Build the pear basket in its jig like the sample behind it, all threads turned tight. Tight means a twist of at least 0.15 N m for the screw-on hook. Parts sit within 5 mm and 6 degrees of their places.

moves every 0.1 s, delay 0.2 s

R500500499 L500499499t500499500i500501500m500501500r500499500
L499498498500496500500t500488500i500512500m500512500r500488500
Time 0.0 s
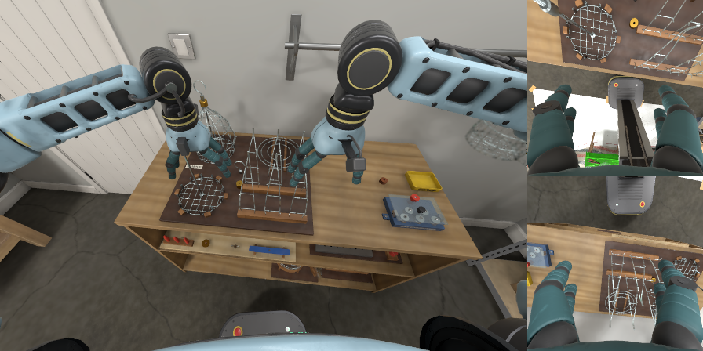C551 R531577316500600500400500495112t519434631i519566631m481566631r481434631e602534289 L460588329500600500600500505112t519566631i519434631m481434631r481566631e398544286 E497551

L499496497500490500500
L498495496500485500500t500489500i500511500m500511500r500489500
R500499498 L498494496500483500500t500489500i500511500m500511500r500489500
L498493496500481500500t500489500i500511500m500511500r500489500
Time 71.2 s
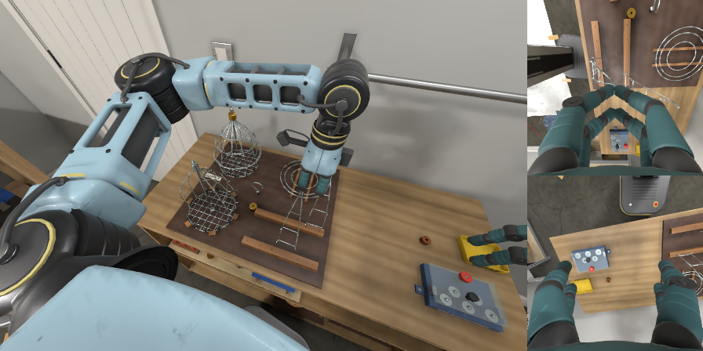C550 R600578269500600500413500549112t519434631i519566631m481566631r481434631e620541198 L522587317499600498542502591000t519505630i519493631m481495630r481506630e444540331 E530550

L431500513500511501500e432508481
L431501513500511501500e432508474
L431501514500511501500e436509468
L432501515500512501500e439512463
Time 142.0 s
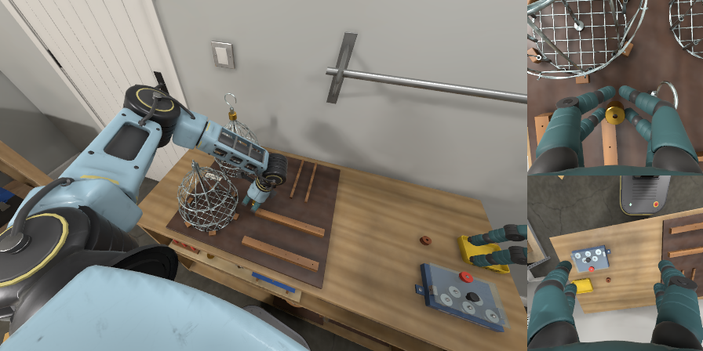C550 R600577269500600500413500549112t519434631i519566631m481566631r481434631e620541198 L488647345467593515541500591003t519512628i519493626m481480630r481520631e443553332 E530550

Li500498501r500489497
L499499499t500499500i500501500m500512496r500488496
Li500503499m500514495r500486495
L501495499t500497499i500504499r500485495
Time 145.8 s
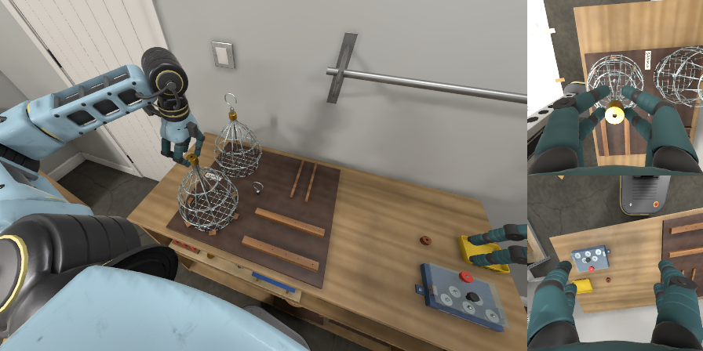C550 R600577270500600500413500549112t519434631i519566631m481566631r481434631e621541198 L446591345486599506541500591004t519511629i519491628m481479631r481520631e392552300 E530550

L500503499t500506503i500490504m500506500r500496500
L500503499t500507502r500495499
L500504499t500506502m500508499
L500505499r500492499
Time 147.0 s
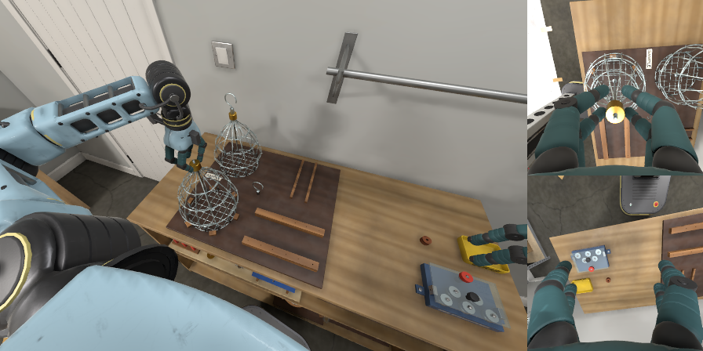C550 R600577270500600500413500549112t519434631i519566631m481566631r481434631e621541198 L447597345487599507541499591015t519516631i519485631m481480632r481521633e391553299 E530550

Lm500514495r500485495
Lm500515495r500484495
Lr500483494
Lm500516494r500482494
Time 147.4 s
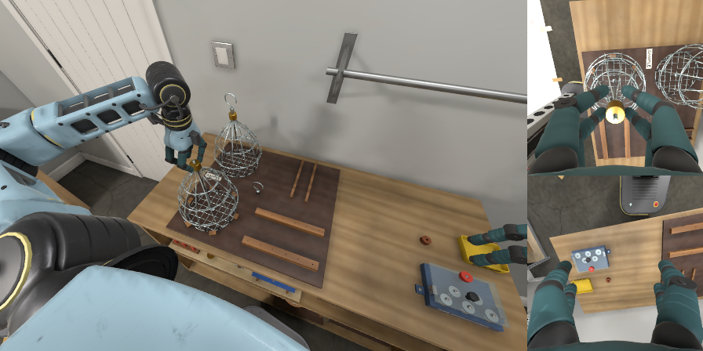C550 R600577270500600500413500549112t519434631i519566631m481566631r481434631e621541198 L447596345487599507541499591015t519516631i519485631m481480632r481520632e391553299 E530550

Lm500517494r500482493
Lt500510500i500489500m500507496r500491495
Lt500511500i500488500m500504496r500494495
Lm500503496r500495495
Lm500503496r500496496
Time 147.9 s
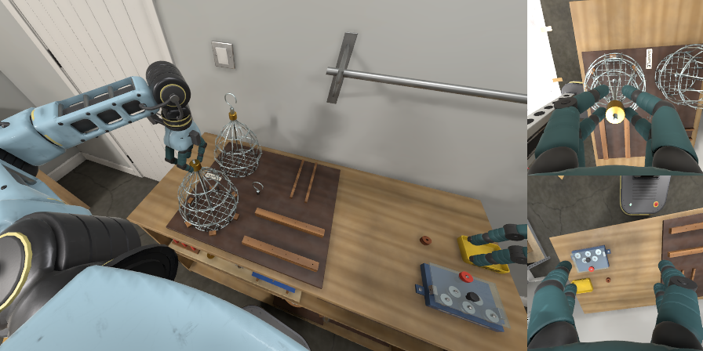C550 R600577270500600500413500549112t519434631i519566631m481566631r481434631e621541198 L447596345487599507541499591029t519523631i519478631m481479631r481520631e391553299 E530550

Lm500502498r500497498
Lm500501499r500499499
Lm500500499r500499500
Lm500499500r500501500
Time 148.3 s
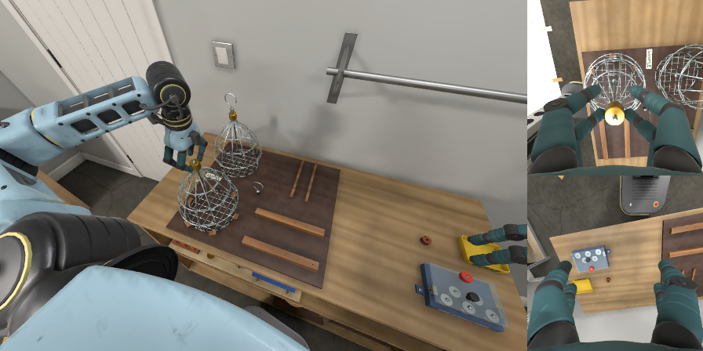C550 R600577270500600500413500549112t519434631i519566631m481566631r481434631e621541198 L447596345487599507541499591038t519527631i519473631m481478629r481521629e391553299 E530550

Lm500498501r500502501
Lm500498501r500502501
L499496499m500497502r500504502
L499489499m500497502r500504502
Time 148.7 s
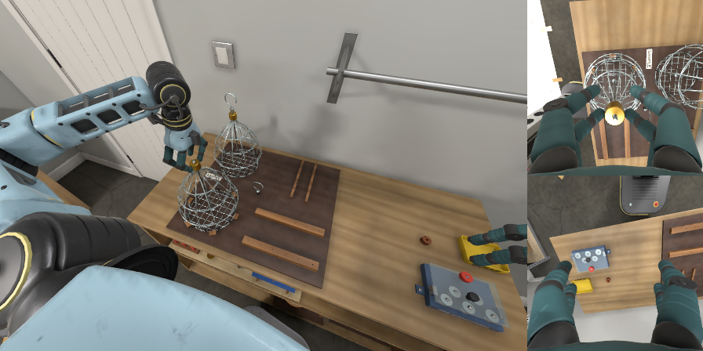C550 R600577270500600500413500549112t519434631i519566631m481566631r481434631e621541198 L447596345487599507541499591038t519527631i519473631m481477629r481523629e391553299 E530550

L505481500500499500500m500497501
L520475504499499499500
L537479508499499498500
L554494513498499496500r500501500
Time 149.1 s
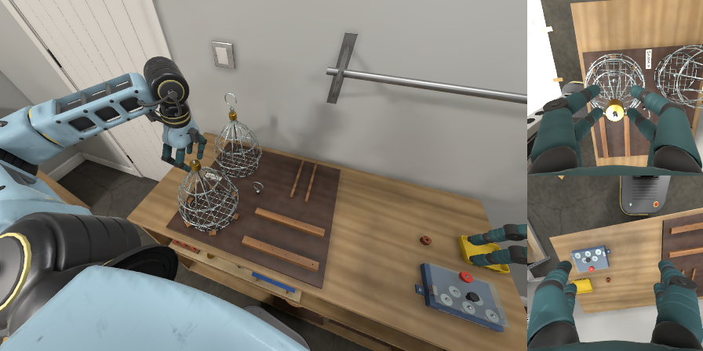C550 R600577270500600500413500549112t519434631i519566631m481566631r481434631e621541198 L447593346487599507541499591038t519527631i519473631m481474631r481526631e393551301 E530550

L564514517498498495500t500491500i500510500m500509500r500495500
L566531519498498495500t500489500i500511500m500511500
L562543520498498495500t500495500i500506500m500507500r500495500
L555553519498498494500t500496500i500505500m500505500r500495500e545496532
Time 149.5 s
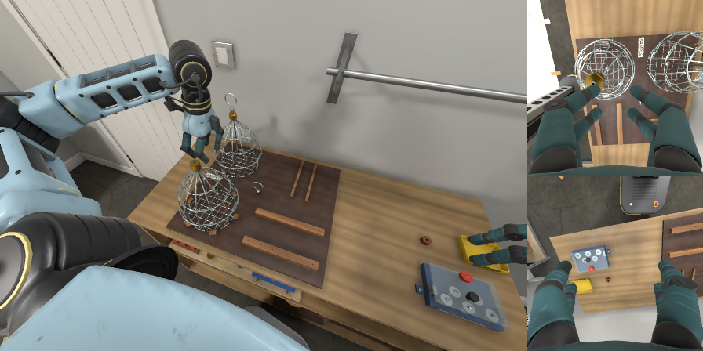C550 R600577270500600500413500549112t519434631i519566631m481566631r481434631e621541198 L465592350490599504539500592031t519523631i519476631m481476631r481525631e405544315 E530550

L548559519499498494500t500498500r500495500
L542564520499498494500t500498499i500503499r500498499
L535566518500498495500t500495499i500508498m500508498r500493498
L527568514500499496500t500499500i500503500m500502500r500498500
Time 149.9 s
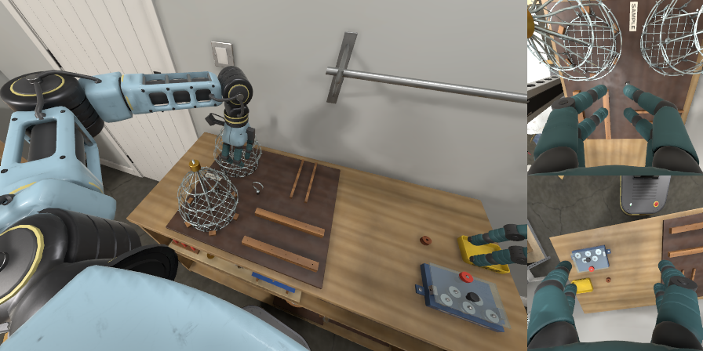C550 R600577269500600500413500549112t519434631i519566631m481566631r481434631e621541198 L485612358496600500537501593018t519517631i519483631m481483631r481519631e420543325 E530550

L517563509500499497500t500496499i500506498m500506498r500494498
L508550504t500502501i500497501m500497501r500500501
L502533501r500501501
L499517499
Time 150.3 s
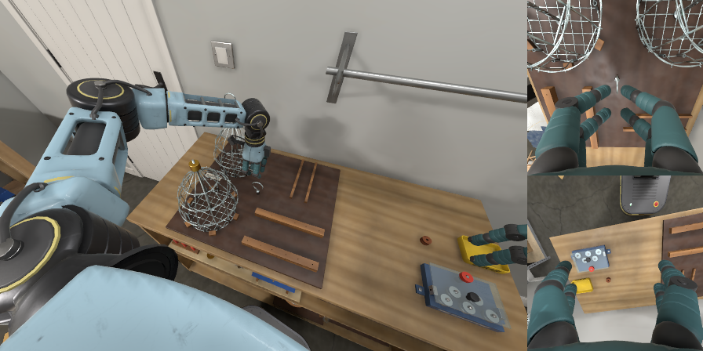C550 R600577269500600500413500549112t519434631i519566631m481566631r481434631e620541198 L493631362498600499536502593010t519514630i519488630m481487630r481515630e430551329 E530550

L498507499
hold
hold
hold
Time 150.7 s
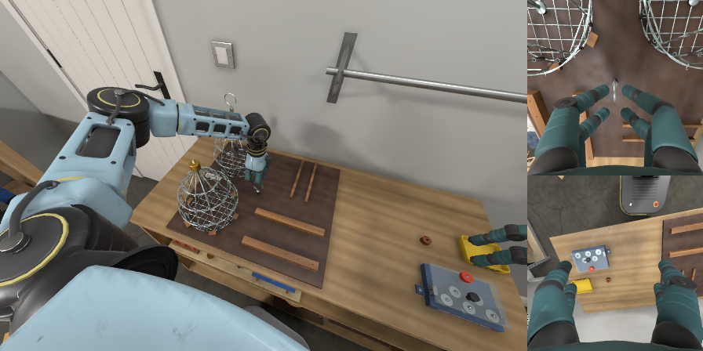C550 R600577269500600500413500549112t519434631i519566631m481566631r481434631e621541198 L493637362499600499535501594016t519516631i519484631m481484631r481516631e431552330 E530550

L500504499
L500510499501499499500
L500518499
L499523498
L499523499
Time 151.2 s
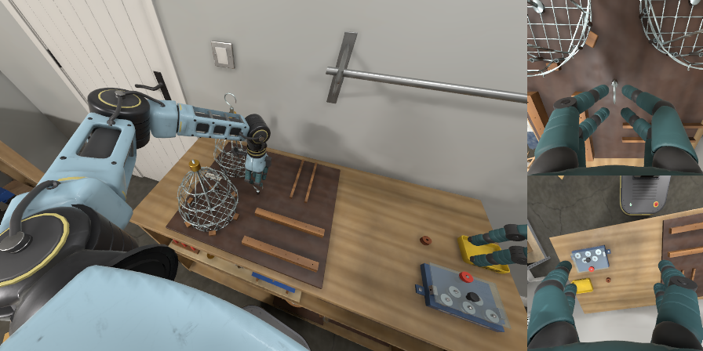C550 R600577269500600500413500549112t519434631i519566631m481566631r481434631e620541198 L493639362500600500535500594016t519516631i519484631m481484631r481516631e431554330 E530550

L499518499
L500510499
hold
L499501499
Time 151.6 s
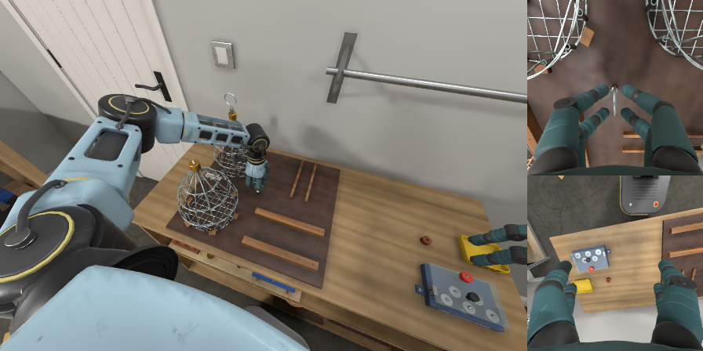C550 R600577269500600500413500549112t519434631i519566631m481566631r481434631e620541198 L493646362500600500535500594016t519516631i519484631m481484631r481516631e433557330 E530550

Lt500495500i500505500m500505500r500495500
hold
Lt500495500i500505500m500505500r500495500
Lt500494500i500505500m500505500r500495500
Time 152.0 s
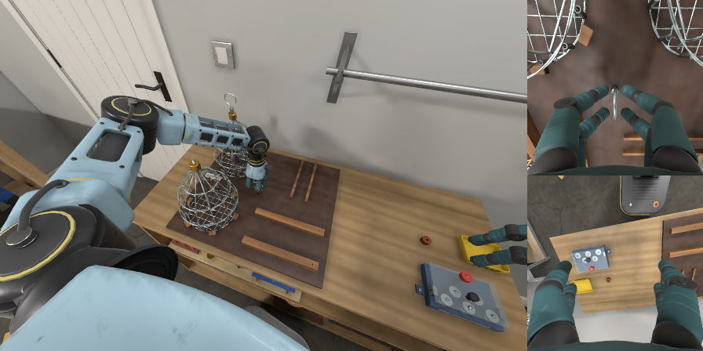C550 R600577269500600500413500549112t519434631i519566631m481566631r481434631e620541198 L493647362500600500535500594012t519514631i519486631m481486631r481515631e433557330 E530550

Lt500495500i500505500m500505500r500495500
Lt500494500i500505500m500505500r500495500
L500499499t500499500i500501500m500505500r500495500
L500497499t500497498i500505498m500504498r500495498
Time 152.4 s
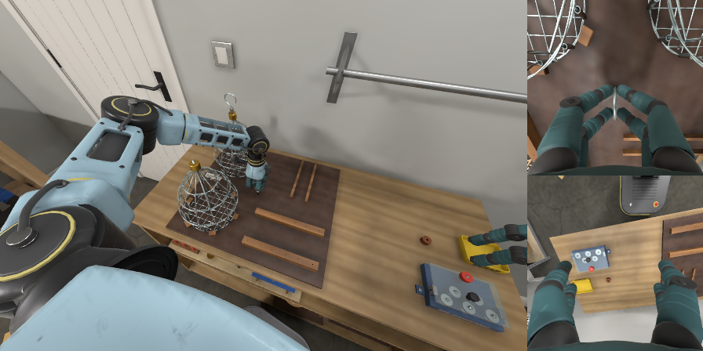C550 R600577269500600500413500549112t519434631i519566631m481566631r481434631e620541198 L493647362500600500535500594001t519508632i519491631m481491631r481509631e433557330 E530550

L500494499t500494496i500511494m500509495r500491495
L499490500m500510495r500490495
L499487499t500495498i500509496m500508496r500492496
L499484499i500508497e498491500
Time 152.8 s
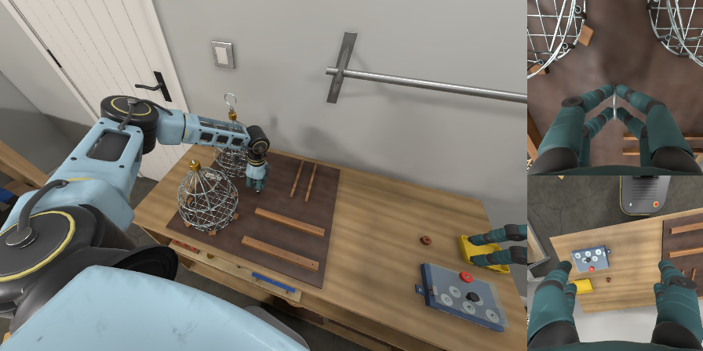C550 R600577269500600500413500549112t519434631i519566631m481566631r481434631e620541198 L493646362500600501535499594000t519507631i519492631m481492631r481508631e432556330 E530550

L500483499
L500487499
hold
L499497499
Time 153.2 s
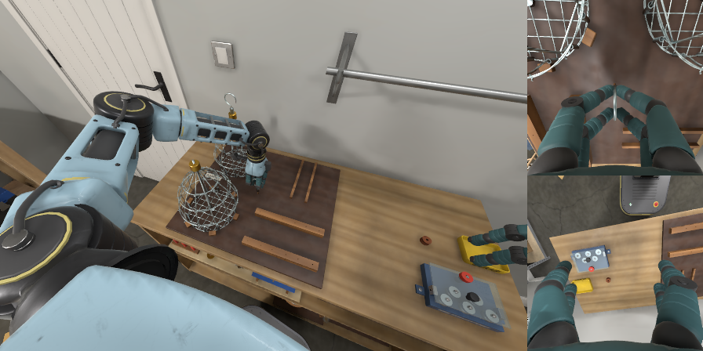C550 R600577269500600500413500549112t519434631i519566631m481566631r481434631e621541198 L493641362500600501535499594000t518507631i519492631m481492631r481508631e431554330 E530550

hold
hold
L499494499500496500500
L499488499500492500500
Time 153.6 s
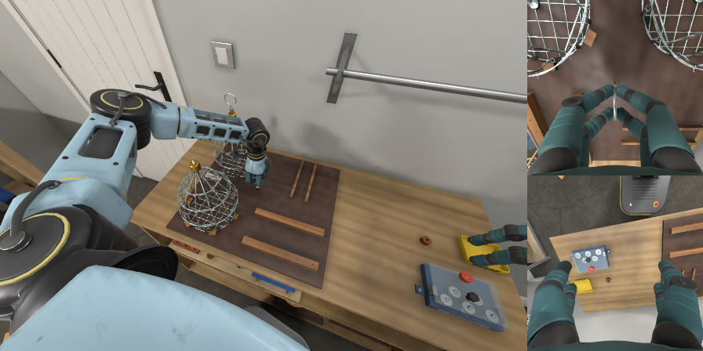C550 R600577269500600500413500549112t519434631i519566631m481566631r481434631e621541198 L493640362500600500535500594000t518507631i519492631m481492631r481508631e431553330 E530550

L500476499500486500500
L500466499500480500500
L499454499500473500500
L496446497500469500500t500494498i500509496m500509496r500491496
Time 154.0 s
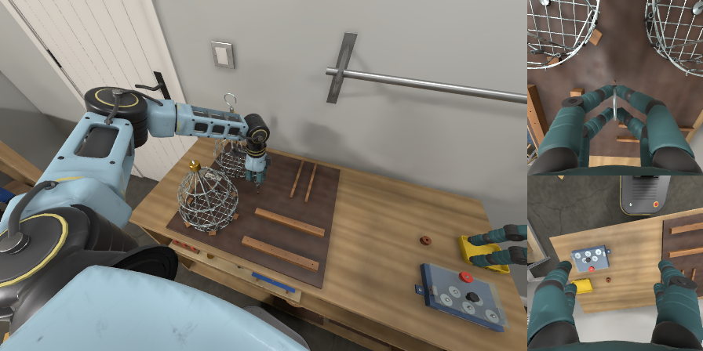C550 R600577269500600500413500549112t519434631i519566631m481566631r481434631e620541198 L493632362500600501518499598000t518507631i519492631m481492631r481508631e429551329 E530550

L492439496500466500500
L486436493500466500500
L480435490500467500500i500510496e477481488
L474435488499470501500e474481485
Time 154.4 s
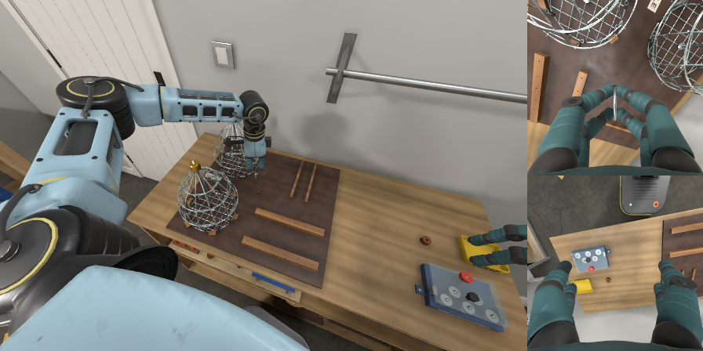C550 R600577269500600500413500549112t519434631i519566631m481566631r481434631e620541198 L490612361501600501479499598000t518507631i519492631m481492631r481508631e423545327 E530550

L470436486499471501500
L468437485499472501500
L466438485499472500500
L465440484499471500500
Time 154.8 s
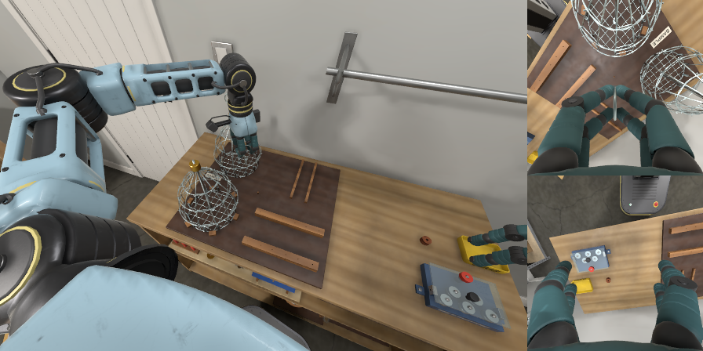C550 R600577269500600500413500549112t519434631i519566631m481566631r481434631e621541198 L481591357500600501448499585000t518507631i519492631m481492631r481508631e414540321 E530550

L462448483499469500500
L459458481499467501500
L457473481499466501500
L456487480499465501500
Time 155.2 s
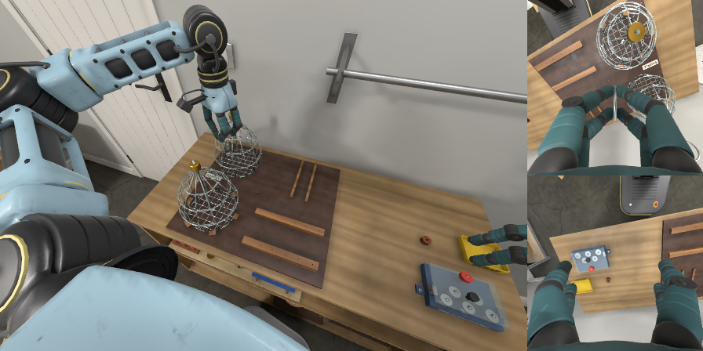C550 R600577269500600500413500549112t519434631i519566631m481566631r481434631e621541198 L470575352500600501424499565000t518507631i519492631m481492631r481508631e405539314 E530550

L457499481499466500500
L460506482499469500500
L469512486499476500500
L480515490499484501500
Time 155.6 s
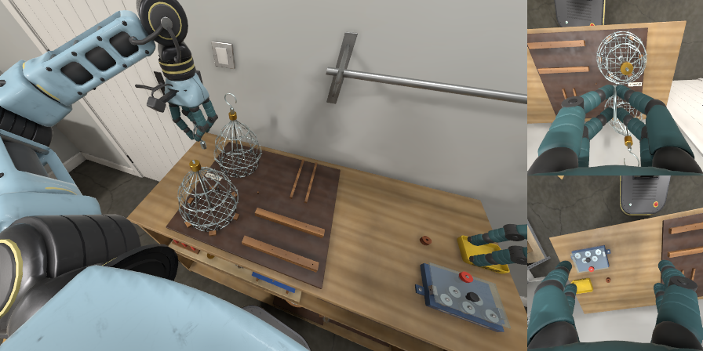C550 R600577269500600500413500549112t519434631i519566631m481566631r481434631e621541198 L456573346500600501405500531000t518507631i519492631m481492631r481508631e396545306 E530550

L490516495
L496513497
L499509498
hold
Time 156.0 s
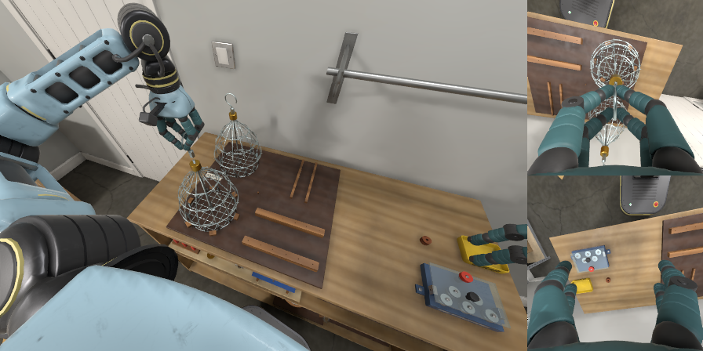C550 R600577270500600500413500549112t519434631i519566631m481566631r481434631e621541198 L451578344500600500401500517000t518507631i519492631m481492631r481508631e393549301 E530550

hold
hold
L500499499
hold
hold
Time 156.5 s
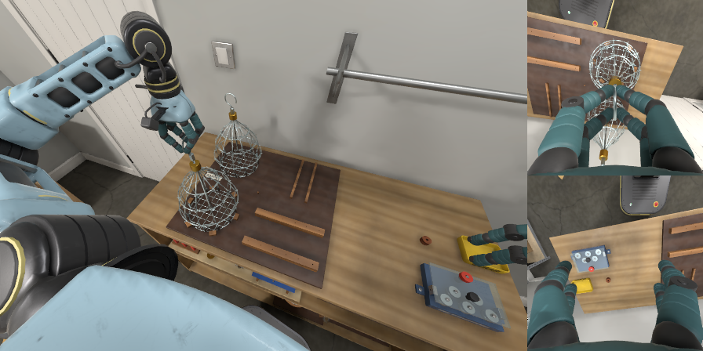C550 R600577270500600500413500549112t519434631i519566631m481566631r481434631e621541198 L451579343499600500401499517000t518507631i519492631m481492631r481508631e393550301 E530550

hold
L500499499
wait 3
L500500499500500499500
L499501499
hold
L499502499
hold
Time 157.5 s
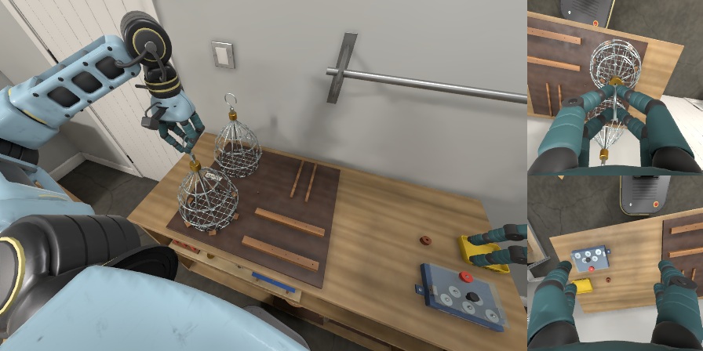C550 R600577270500600500413500549112t519434631i519566631m481566631r481434631e621541198 L451579344500600500401500517000t518507631i519492631m481492631r481508631e393550301 E530550

L500503499
L500504499
L500505499
L500505498
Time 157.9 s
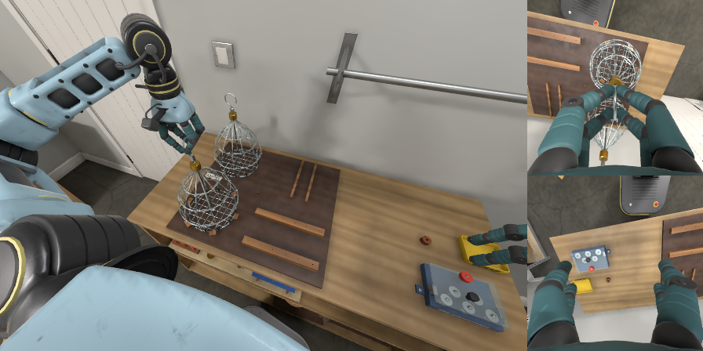C550 R600577270500600500413500549112t519434631i519566631m481566631r481434631e621541198 L451580344500600500401500517000t518507631i519492631m481492631r481508631e392550301 E530550

L499504498
hold
L500501499
hold
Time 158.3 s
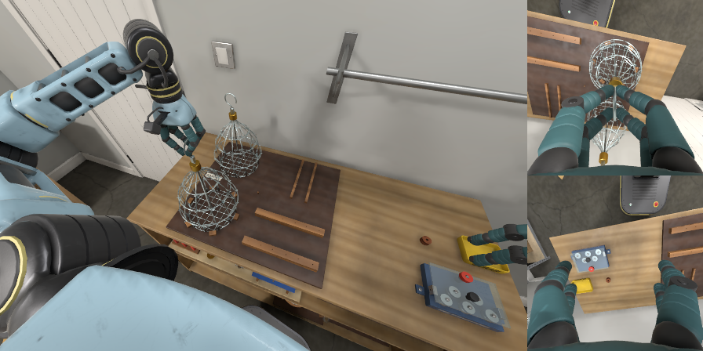C550 R600577270500600500413500549112t519434631i519566631m481566631r481434631e621541198 L451582343500600500401500517000t518507631i519492631m481492631r481508631e392551300 E530550

hold
L500499499
hold
hold
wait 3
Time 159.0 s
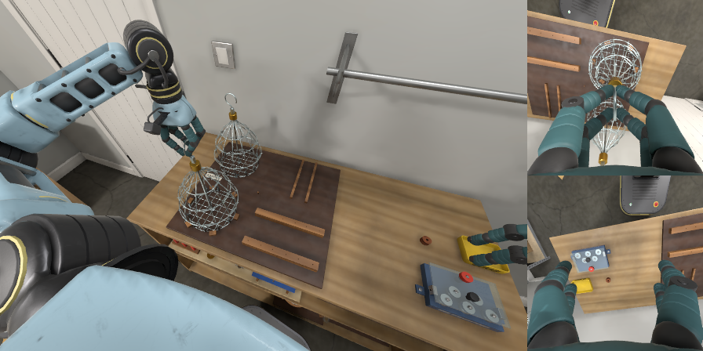C550 R600577270500600500413500549112t519434631i519566631m481566631r481434631e621541198 L451582344500600500401500517000t518507631i519492631m481492631r481508631e392550300 E530550

L500500498500524500500
L500500498500548500500
L500500498500568500500
L500500499500573500500
L500500499501575500500
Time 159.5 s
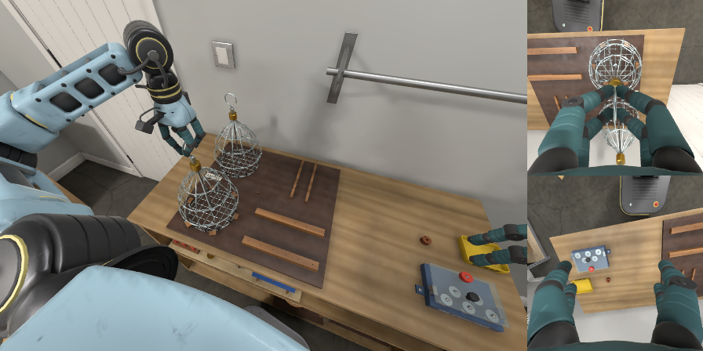C550 R600577270500600500413500549112t519434631i519566631m481566631r481434631e621541198 L451582344500600500417500556000t518507631i519492631m481492631r481508631e392550300 E530550

L500500499501575500500
L500500499501575500500
L500500499500575500500
L501500499500575500500
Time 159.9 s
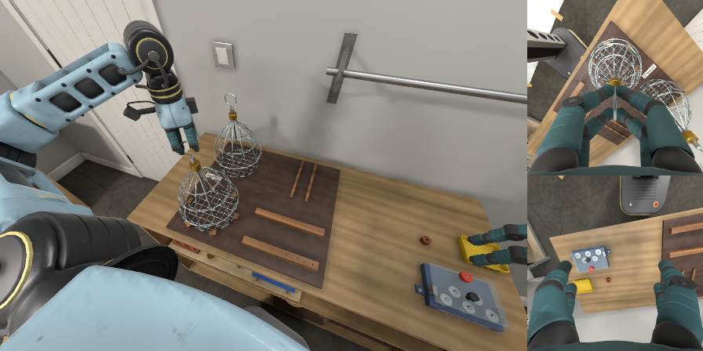C550 R600577270500600500413500549112t519434631i519566631m481566631r481434631e621541198 L451582344500600500490500599000t518507631i519492631m481492631r481508631e392550300 E530550

L501500499500575500500
L501500499501575500500
L501500499501575500500
L501500499501575500500
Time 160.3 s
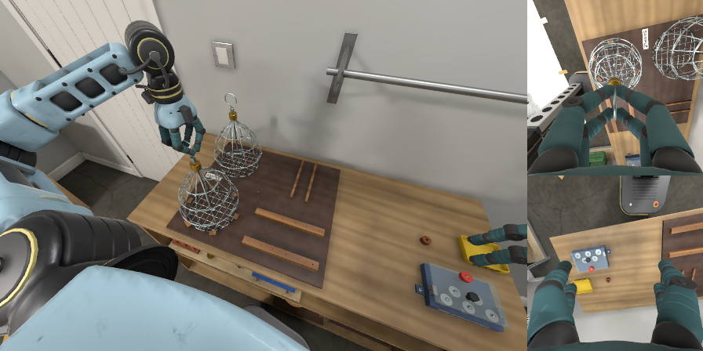C550 R600577270500600500413500549112t519434631i519566631m481566631r481434631e621541198 L451582344500600500577500564000t518507631i519492631m481492631r481508631e392550300 E530550

L500500498500575500500
L500500498500575500500
L500500498500575500500e500502500
L500500498500575500500
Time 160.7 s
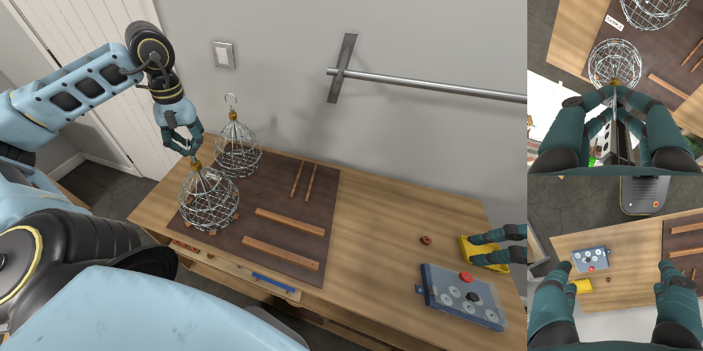C550 R600577270500600500413500549112t519434631i519566631m481566631r481434631e621541198 L451582344500600500598500482000t518507631i519492631m481492631r481508631e392550300 E530550

L500500498500575500500
L500500498500575500500t501495498i499510495m499509496r499491496
L500500498500571500500t501496498i499508496m499507497r499493497
L500501498500551500500t500499499i500503499m500502499r500498499
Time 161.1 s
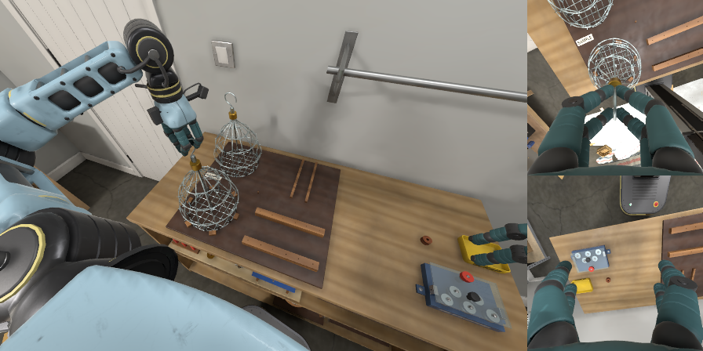C550 R600577270500600500413500549112t519434631i519566631m481566631r481434631e621541198 L451581343500600500550500413000t519507631i519492631m481492631r481508631e392549300 E530550

Lt500501500i500499500m500499500r500501500
Lt499503500i500497500m500497500r500503500
Lt500505500i500495500m500495500r500505500
Lt500507500i500494499m500493500r500507500
